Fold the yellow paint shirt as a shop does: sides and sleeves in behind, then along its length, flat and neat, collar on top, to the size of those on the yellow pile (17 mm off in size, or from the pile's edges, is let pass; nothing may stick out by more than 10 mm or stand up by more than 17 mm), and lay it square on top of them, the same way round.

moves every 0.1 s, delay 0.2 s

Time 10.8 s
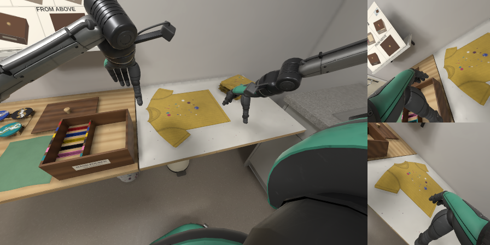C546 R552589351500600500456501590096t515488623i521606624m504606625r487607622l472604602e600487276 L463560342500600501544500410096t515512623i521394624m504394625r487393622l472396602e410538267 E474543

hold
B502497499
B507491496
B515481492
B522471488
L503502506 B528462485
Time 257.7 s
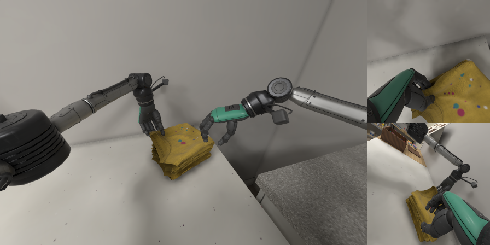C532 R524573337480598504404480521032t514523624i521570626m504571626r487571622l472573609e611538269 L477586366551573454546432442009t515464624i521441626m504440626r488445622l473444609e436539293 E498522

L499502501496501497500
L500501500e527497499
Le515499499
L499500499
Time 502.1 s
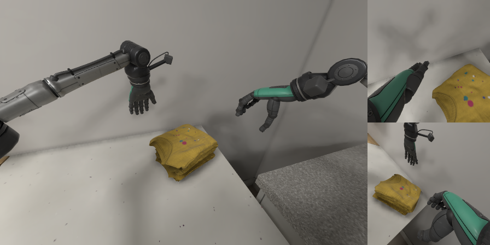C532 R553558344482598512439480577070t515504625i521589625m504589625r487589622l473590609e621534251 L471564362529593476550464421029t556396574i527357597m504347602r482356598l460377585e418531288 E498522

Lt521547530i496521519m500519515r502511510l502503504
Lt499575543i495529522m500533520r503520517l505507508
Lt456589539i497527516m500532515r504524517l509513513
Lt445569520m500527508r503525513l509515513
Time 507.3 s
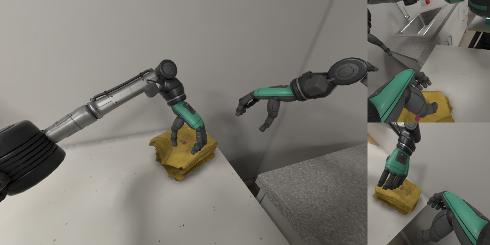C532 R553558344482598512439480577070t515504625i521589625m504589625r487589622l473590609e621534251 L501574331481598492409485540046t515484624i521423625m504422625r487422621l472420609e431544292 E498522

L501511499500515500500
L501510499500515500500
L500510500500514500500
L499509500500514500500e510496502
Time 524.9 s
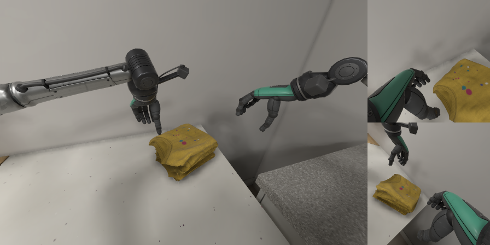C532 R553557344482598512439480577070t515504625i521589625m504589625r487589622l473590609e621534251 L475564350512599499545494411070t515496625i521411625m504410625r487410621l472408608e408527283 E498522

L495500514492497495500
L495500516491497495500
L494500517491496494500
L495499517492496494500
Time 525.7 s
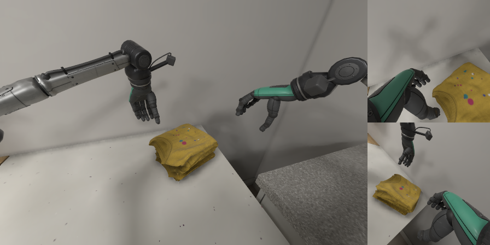C532 R553557344482598512439480577070t515504625i521589625m504589625r487589622l473590609e621534251 L471564361528593477550466420070t515496625i521411625m504410625r487410621l472408608e416528287 E498522

hold
hold
hold
R496502497501500501500t500504500i500495500m500495500r500496500l500496500
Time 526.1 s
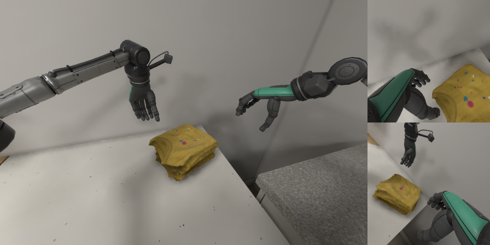C532 R553557344482598512439480577070t515504625i521589625m504589625r487589622l473590609e621534251 L471564363529593476549464421070t515496625i521411625m504410625r487410621l472408608e418529288 E498522

R491504495502500502500l500496500
R487506493503500503500t500504500i500495500m500495500r500496500l500497500
R486506492504500503500t500504500i500496500m500497500r500496500l499501499
R484508491505500503500t500504500l499503498
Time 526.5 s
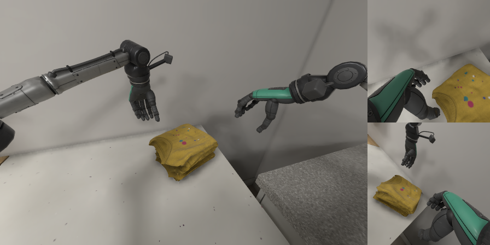C532 R550559342480597514440476576061t515508625i521584625m504584625r487586622l474583611e622535250 L471564363529593476550464421070t515496625i521411625m504410625r487410621l472408608e418529288 E498522

R482509491505500504500l499502498
R481510491505500505500t501509499i500495499m500497499
R480511491506500505500t500501500i499500500m500499500l499501499
R478511490506500505500i500501500
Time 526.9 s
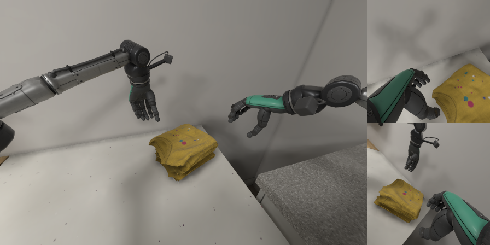C532 R543562339475594521441468574053t515513624i521580625m504582625r487583622l473583610e623536247 L471564363529593476550464421070t515496625i521411625m504410625r487410621l472408608e418529288 E498522

R478512490506500505500m500501500
R477513491506500505500
R477514491506500505500t500499500
R476514491507500505500
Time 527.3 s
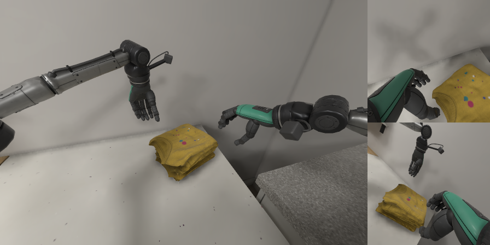C532 R534567336468590529444458571054t515512625i521581625m504581625r487583622l472585610e623538246 L471564363529593476550464421070t515496625i521411625m504410625r487410621l472408608e418529288 E498522

R476514491507500505500
R476515492506500505500
R476515493505500505500
R477514494505500504500
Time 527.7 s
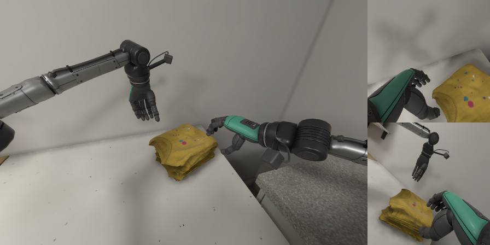C532 R524573333462585537447448567054t515512625i521581625m504582625r487583622l472585610e623542248 L471564363529593476550464421070t515496625i521411625m504410625r487410621l472408608e418529288 E498522

R478514495505500504500
R479513497505500504500
R480513497505500504500e493517511
R482512498505500503500
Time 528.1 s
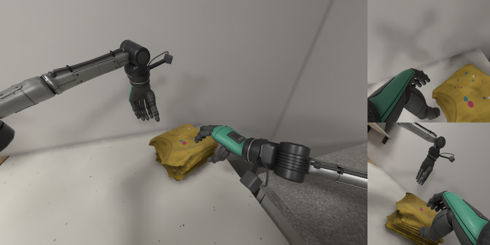C532 R514579331457580542451440563054t515512625i521581625m504582625r487583622l472585610e620548253 L471564363529593476550464421070t515496625i521411625m504410625r487410621l472408608e418529288 E498522

R484511498504500503500
R486509499504500502500
R488508499503500502500
R493505499
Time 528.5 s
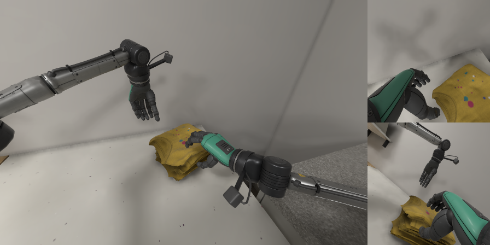C532 R506583330454575547453434559054t515512625i521581625m504582625r487583622l472585610e617555256 L471564362529593476550464421070t515496625i521411625m504410625r487410621l472408608e418528288 E498522

hold
R500500500
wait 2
R498501500
R497503501501500500500
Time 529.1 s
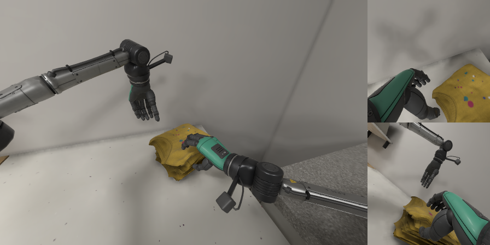C532 R505584330453574548454433559054t515512625i521581625m504582625r487583622l472585610e616557257 L471564362529593476550464421070t515496625i521411625m504410625r487410621l472408608e418528288 E498522

R496504502
R497504503
R497503504
R497503504
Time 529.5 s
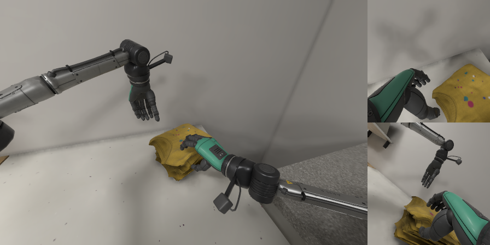C532 R504586331453574548454433558054t515512625i521581625m504582625r487583622l472585610e615559258 L471564362529593476550464421070t515496625i521411625m504410625r487410621l472408608e418528288 E498522

R496502504
R496501504
R496500504
R496500505
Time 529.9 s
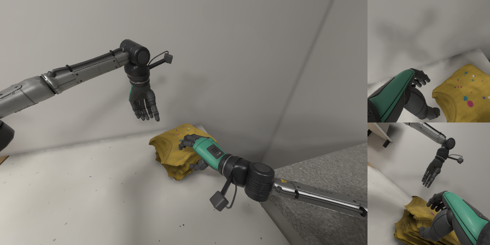C532 R502587333453574548454433558055t515512625i521581625m504582625r487583622l472585610e613560260 L471564362529593476550464421070t515496625i521411625m504410625r487410621l472408608e418528288 E498522

R496500506
R496499506
R496499505
R497499504
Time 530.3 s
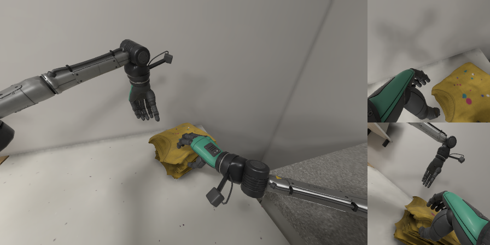C532 R501587335453574548454433558055t515512625i521581625m504582625r487583622l472585610e612561262 L471564362529593476550464421070t515496625i521411625m504410625r487410621l472408608e418528288 E498522

R498499502
hold
hold
hold
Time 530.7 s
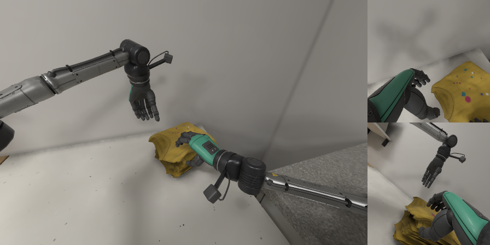C532 R500586336453574548454433558055t515511625i521581625m504582625r487583622l472585610e611561263 L471564362529593476550464421070t515496625i521411625m504410625r487410621l472408608e418528288 E498522

R500499500499500500500
R501498499t499501499
R500496500498500499500
R498495502497500498500t500501500
R497496504497500497500t500500501
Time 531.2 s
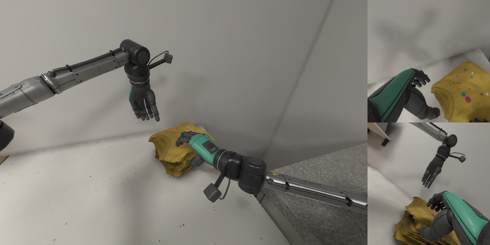C532 R500586336454575547454434559054t515512624i521581625m504582625r487583622l472585610e611560263 L471564362529593476550464421070t515496625i521411625m504410625r487410621l472408608e418528288 E498522

R496499504497500498500
R496500504498500499500
R497499504
R497499504
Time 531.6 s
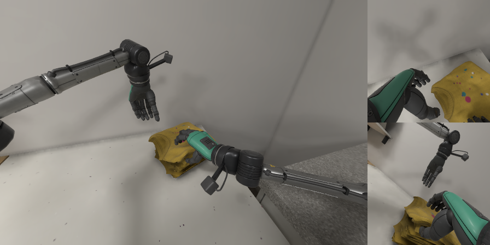C532 R499585337456578544452438562054t515512625i521581625m504582625r487583622l472585610e610557267 L471564362529593476550464421070t515496625i521411625m504410625r487410621l472408608e418528288 E498522

R497499503
R497500503
hold
hold
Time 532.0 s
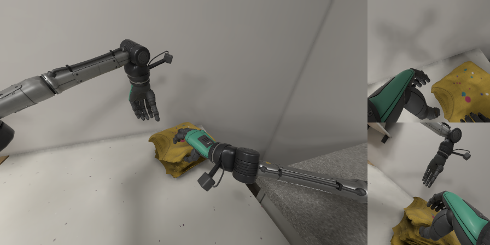C532 R498585339456578544452438562054t515512625i521581625m504582625r487583622l472585610e609557268 L471564362529593476550464421070t515496625i521411625m504410625r487410621l472408608e418528288 E498522

hold
R500500500499500499500
R499501501497500496500
R498502503495500495500
R498502503495500496500
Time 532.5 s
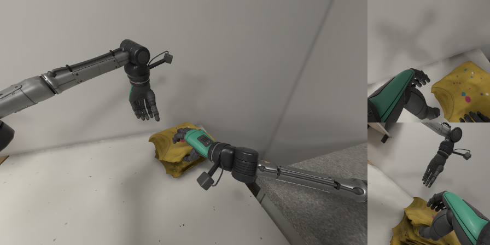C532 R498585339457579543451439562054t515512625i521581625m504582625r487583622l472585610e608556269 L471564362529593476550464421070t515496625i521411625m504410625r487410621l472408608e418528288 E498522

R497501503496500497500
R497500503497500498500e495491507
R497500504t501499499e495493506
R497499504
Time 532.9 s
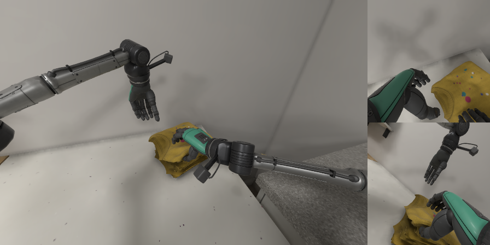C532 R497586340461584538448446566054t515512625i521581625m504582625r487583622l472585610e606552273 L471564362529593476550464421070t515496625i521411625m504410625r487410621l472408608e418528288 E498522

R498500502500500499500
R499500501
hold
Rt500501500
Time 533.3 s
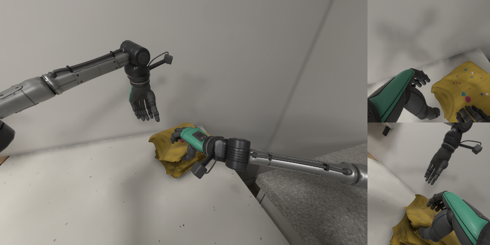C532 R496587342462585537447447567055t515511624i521581625m504582625r487583622l472585610e605551274 L471564363529593476550464421070t515496625i521411625m504410625r487410621l472408608e418529288 E498522

hold
R500499499
R500497499500500501500
R501496498t499501501
R503496496501500501500
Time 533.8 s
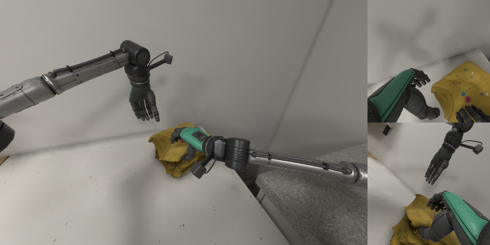C532 R496586341462585537447447567055t515511624i521581625m504582625r487583622l472585610e605551274 L471564363529593476550464421070t515496625i521411625m504410625r487410621l472408608e418529288 E498522

R504496494502500501500
R506497492502500502500
R508497490503500503500
R510497488505500504500
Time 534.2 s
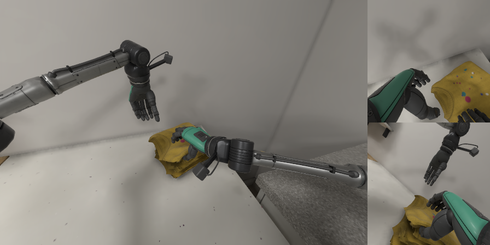C532 R497585339461583539448445566054t515512625i521581625m504582625r487583622l472585610e607552271 L471564363529593476550464421070t515496625i521411625m504410625r487410621l472408608e418529288 E498522

R510498487506500504500
R509498487506500504500 L500499499
R508498489505500504500
R507498491504500504500
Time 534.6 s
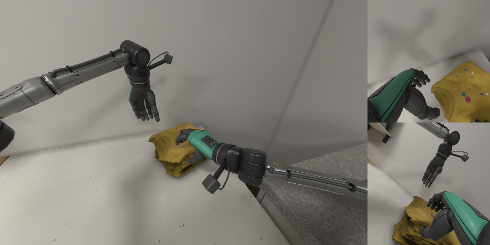C532 R501584335456578545452437561054t515512625i521581625m504582625r487583622l472585610e612556264 L471564363529593476550464421070t515496625i521411625m504410625r487410621l472408608e418529288 E498522

R504499495503500503500
R501499497
hold
hold
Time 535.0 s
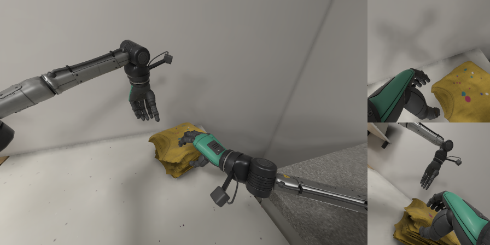C532 R503583332453574548454433558054t515512625i521581625m504582625r487583622l472585610e614558260 L471564362529593476550464421070t515496625i521411625m504410625r487410621l472408608e418529288 E498522

hold
R501500501
R503500502
R505499503500501499500
R505499504
R505499504
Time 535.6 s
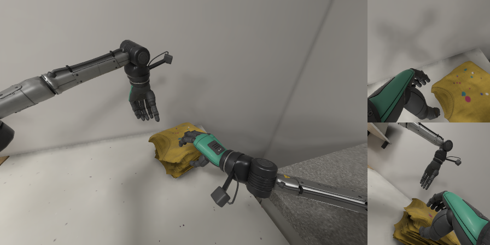C532 R504583333453574548454433559054t515512625i521581625m504582625r487583622l472585610e615557260 L471564362529593476550464421070t515496625i521411625m504410625r487410621l472408608e418529288 E498522

R505500504500500499500
R505499503
R505499503500500499500
R505500503
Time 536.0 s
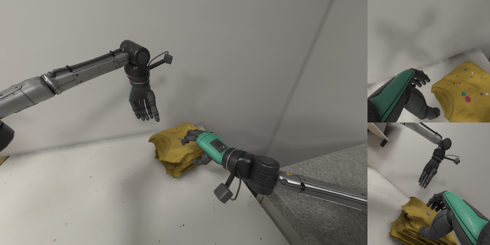C532 R506583335455575549454434559054t515512625i521581625m504582625r487583622l472585610e615556259 L471564362529593476550464421070t515496625i521411625m504410625r487410621l472408608e418529288 E498522

R505500503499501499500
R504500503
R504499504
R505500504500500499500
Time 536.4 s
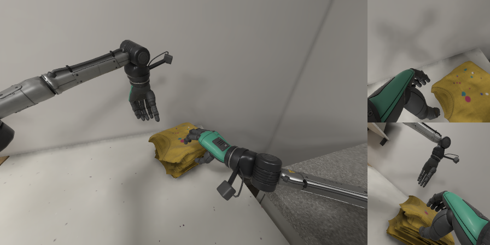C532 R508583336456576548454435560054t515512625i521581625m504582625r487583622l472585610e616555259 L471564362529593476550464421070t515496625i521411625m504410625r487410621l472408608e418529288 E498522

R505499503
R505499503500500499500
R505500503
R505501503500501499500
